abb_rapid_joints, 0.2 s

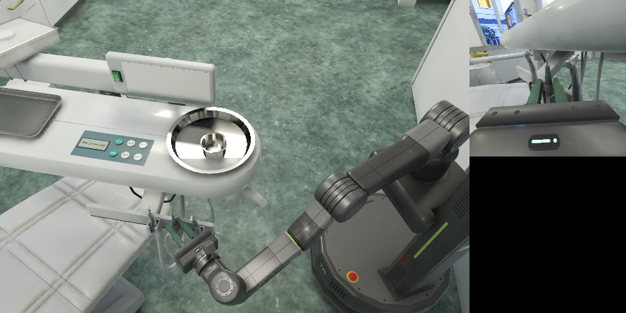R joints -105 99 12 -92 83 110, 55 834 780, 92 38 0, 38 -92 0, 22. Torso joints 327. Camera -451 855 1663, 60 -22 -77, -32 -95 2
MoveAbsJ [-105.5,98.5,11.7,-92.2,83.3,110.3], vmax, fine, tool0;
g_MoveTo 22.1;
Set_torso [327.4];

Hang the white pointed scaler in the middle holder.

MoveAbsJ [-105.6,98.7,11.2,-93.0,81.1,110.1], vmax, fine, tool0;
g_MoveTo 21.9;
